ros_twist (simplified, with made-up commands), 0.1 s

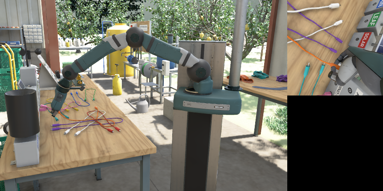R 222 -699 61, -47 -56 -69, 83 0 -56, 0, tips 21 35 106, 19 57 108, 6 45 62. Base. Camera 1301 85 482, -93 -27 -25, -28 96 1

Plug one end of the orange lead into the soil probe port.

twist: {linear: {x: -0.078, y: 0.021, z: 0.007}, angular: {x: -0.05, y: -0.35, z: -0.61}}
gripper: {position: 0.000}
thumb: {thumb_x: 0.001, thumb_y: 0.020, thumb_z: -0.011}
index: {index_x: -0.001, index_y: -0.020, index_z: -0.012}
middle: {middle_x: 0.000, middle_y: 0.000, middle_z: 0.000}
cmd_vel: {linear: {x: 0.000, y: 0.000}, angular: {z: 0.00}}
